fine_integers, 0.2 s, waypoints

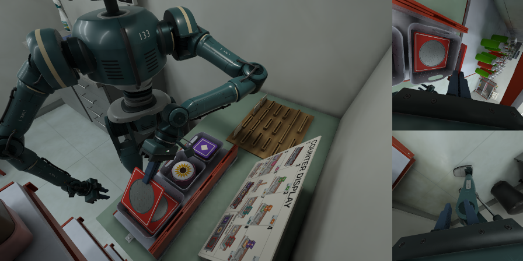R 114 -315 565, -7 41 -91, -100 2 8, 30. L 426 -84 1004, 31 -64 -71, 29 -65 70, 2. Base. Camera 765 -76 1509, -64 30 -71, 45 89 -3
11372,-31490,56522,-19811,20605,5064,2965,42586,-8402,100403,23151,5098,2249,157,0,0,0

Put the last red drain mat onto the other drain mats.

11373,-31489,56530,-19811,20607,5061,2965,42652,-8220,99338,23125,5100,2257,0,-2,-2,0
